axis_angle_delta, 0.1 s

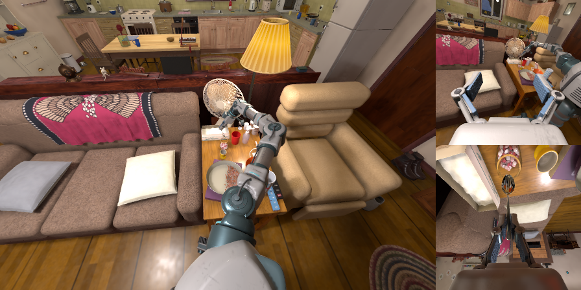R 264 -791 214, 48 10 -87, -23 97 -2, 7. L 476 193 531, 6 -100 -7, -98 -7 17, 96. Base. Head -72 50. Camera 61 -77 915, 19 -61 -77, -95 -31 0

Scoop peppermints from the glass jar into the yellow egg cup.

right position: -0.8 -0.2 -1.5; rotation: 0.28 -0.96 0.00 5.5; gripper: 0.7
left position: 0.0 0.0 0.0; rotation: -0.97 -0.06 0.22 0.1
base: 0.0 0.0 0.0
head: 0.1 0.0
